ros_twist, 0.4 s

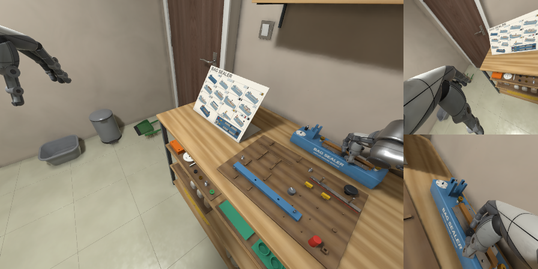R 626 -571 73, 2 -3 -100, 95 -32 3, 12, tips 16 30 122, 18 70 123, 7 47 78, -11 43 69. L 472 398 414, 0 0 -100, -100 0 0, 104, tips 9 10 133, 25 -112 135, 6 -113 135, -11 -113 131. Base. Camera 138 4 571, 76 5 -65, 6 -100 0

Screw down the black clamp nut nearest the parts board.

right_twist: {linear: {x: 0.001, y: -0.002, z: 0.000}, angular: {x: 0.01, y: 0.00, z: 1.34}}
right_gripper: {position: 0.012}
right_thumb: {thumb_x: 0.000, thumb_y: 0.000, thumb_z: 0.000}
right_index: {index_x: -0.001, index_y: 0.003, index_z: 0.003}
right_middle: {middle_x: 0.002, middle_y: 0.000, middle_z: 0.002}
right_ring: {ring_x: 0.000, ring_y: 0.000, ring_z: 0.003}
left_twist: {linear: {x: 0.001, y: 0.000, z: 0.000}, angular: {x: 0.00, y: 0.00, z: 0.00}}
left_gripper: {position: 0.104}
left_thumb: {thumb_x: 0.000, thumb_y: 0.000, thumb_z: 0.000}
left_index: {index_x: 0.000, index_y: 0.000, index_z: 0.000}
left_middle: {middle_x: 0.000, middle_y: 0.000, middle_z: 0.000}
left_ring: {ring_x: 0.000, ring_y: 0.000, ring_z: 0.000}
cmd_vel: {linear: {x: 0.000, y: 0.000}, angular: {z: 0.000}}
